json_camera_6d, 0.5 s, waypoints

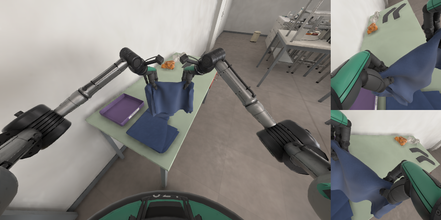R 99 -132 597, -21 68 71, -17 -74 66, 3, tips 14 32 124, 21 49 125, 4 52 125, -12 44 120, -27 78 110. L -54 -131 602, 20 68 70, -18 73 -66, 2, tips 20 -33 124, 22 -52 126, 2 -49 124, -11 -44 120, -27 -49 109. Base. Head 0 46. Camera 1459, 0 -69 -73
{"right": {"position": [0.099, -0.132, 0.597], "rotation": [-0.963, -0.016, -0.271, -0.172, -0.736, 0.655], "gripper": 0.003, "thumb": [0.014, 0.032, 0.124], "index": [0.021, 0.049, 0.125], "middle": [0.004, 0.052, 0.125], "ring": [-0.012, 0.044, 0.120], "little": [-0.027, 0.078, 0.110]}, "left": {"position": [-0.054, -0.131, 0.602], "rotation": [0.963, -0.006, -0.270, -0.180, 0.729, -0.661], "gripper": 0.002, "thumb": [0.020, -0.033, 0.124], "index": [0.022, -0.052, 0.126], "middle": [0.002, -0.049, 0.124], "ring": [-0.011, -0.044, 0.120], "little": [-0.027, -0.049, 0.109]}, "base": [0.000, 0.000, 0.000], "head": [-0.001, 0.799]}

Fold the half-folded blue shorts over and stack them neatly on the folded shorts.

{"right": {"position": [0.103, -0.132, 0.596], "rotation": [-0.962, -0.018, -0.272, -0.172, -0.735, 0.656], "gripper": 0.000, "thumb": [0.020, 0.073, 0.102], "index": [0.018, 0.024, 0.111], "middle": [0.005, 0.041, 0.119], "ring": [-0.012, 0.042, 0.119], "little": [-0.027, 0.078, 0.110]}, "left": {"position": [-0.050, -0.131, 0.601], "rotation": [0.964, -0.003, -0.266, -0.181, 0.728, -0.662], "gripper": 0.000, "thumb": [0.021, -0.076, 0.100], "index": [0.018, -0.024, 0.111], "middle": [0.005, -0.039, 0.119], "ring": [-0.011, -0.043, 0.118], "little": [-0.028, -0.049, 0.109]}, "base": [0.000, 0.000, 0.000], "head": [0.000, 0.799]}
